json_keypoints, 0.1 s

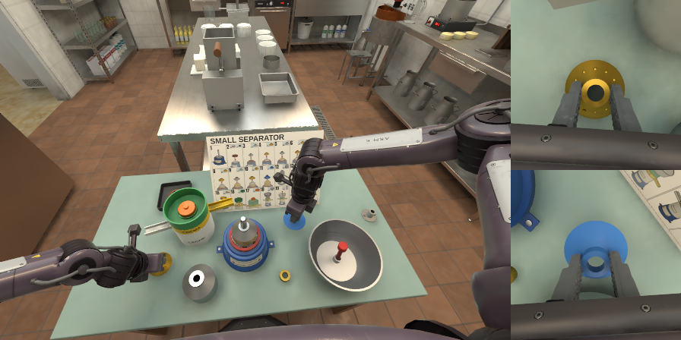R 460 -175 94, 0 0 -100, 79 -62 0, 30. L 368 291 37, 34 -1 -94, -4 -100 0, 31. Base. Camera 134 -6 719, 66 -6 -75, -9 -100 0
{"right": {"points": [459.8, -174.7, 213.6, 440.6, -159.5, 93.6, 479.8, -190.0, 93.7]}, "left": {"points": [326.5, 292.8, 149.4, 366.6, 265.9, 36.7, 368.6, 316.4, 36.7]}, "base": [0.0, 0.0, 0.000]}

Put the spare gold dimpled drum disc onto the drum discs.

{"right": {"points": [459.6, -174.7, 213.9, 452.2, -168.6, 93.9, 467.9, -180.9, 94.0]}, "left": {"points": [324.9, 285.6, 176.6, 364.7, 262.8, 63.9, 367.0, 303.4, 63.8]}, "base": [-0.2, 0.2, 0.000]}
